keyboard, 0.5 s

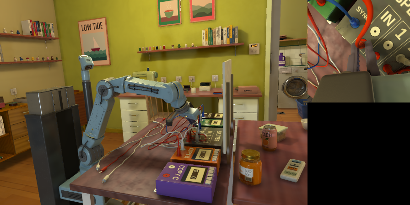R 160 299 1023, 47 82 32, 56 1 -83, 11. Base. Camera 392, -1 19 98, 100 7 0

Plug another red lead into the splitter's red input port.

> a1 f13 s1 x11
